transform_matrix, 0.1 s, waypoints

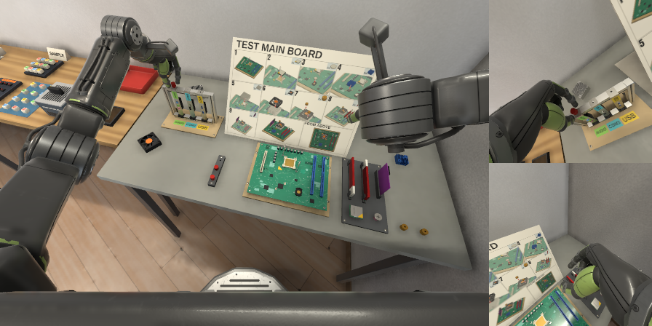R 421 -245 273, 56 9 -83, 24 -97 5, 19, tips 15 23 125, 15 70 125, 6 44 74, -10 40 66, -21 39 60. L 698 233 153, 0 1 -100, -97 24 0, 2, tips 5 -35 124, 26 -59 125, 7 -45 69, -10 -42 62, -21 -41 56. Base. Head 0 56. Camera 95 0 587, 56 0 -83, 0 -100 0
right matrix: 0.796 0.235 0.558 0.421 0.224 -0.970 0.089 -0.245 0.562 0.054 -0.825 0.273; gripper: 0.019; thumb: 0.015 0.023 0.125; index: 0.015 0.070 0.125; middle: 0.006 0.044 0.074; ring: -0.010 0.040 0.066; little: -0.021 0.039 0.060
left matrix: -0.237 -0.971 0.003 0.698 -0.971 0.237 0.006 0.233 -0.006 -0.001 -1.000 0.153; gripper: 0.002; thumb: 0.005 -0.035 0.124; index: 0.026 -0.059 0.125; middle: 0.007 -0.045 0.069; ring: -0.010 -0.042 0.062; little: -0.021 -0.041 0.056
base: 0.000 0.000 0.000
head: 0.000 0.979

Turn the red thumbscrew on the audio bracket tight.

right matrix: 0.792 0.235 0.563 0.420 0.223 -0.971 0.091 -0.246 0.568 0.053 -0.821 0.273; index: 0.014 0.070 0.125; middle: 0.006 0.044 0.073; little: -0.021 0.039 0.058
left matrix: -0.226 -0.974 0.000 0.698 -0.974 0.226 -0.004 0.233 0.004 -0.001 -1.000 0.154; gripper: 0.009; thumb: 0.017 -0.030 0.124; index: 0.016 -0.063 0.125; middle: 0.007 -0.045 0.068; little: -0.022 -0.041 0.055
head: -0.003 0.976
